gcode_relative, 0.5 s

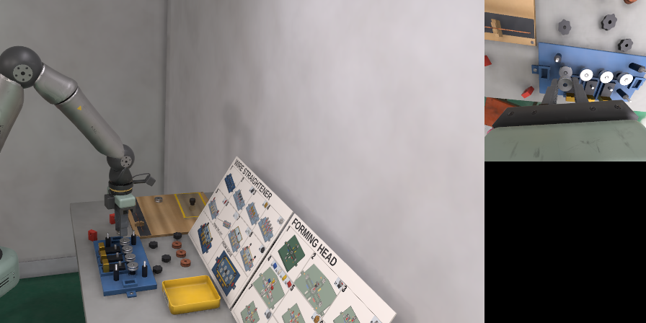R 314 -297 72, 0 0 -100, -66 -75 0, 28. Base. Camera -945 -992 807, 91 25 -33, 29 -96 7

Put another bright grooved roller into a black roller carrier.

G91 G1 X-28.6 Y2.6 Z-17.7 A-0.2 B0.2 C-11.4 S14.7
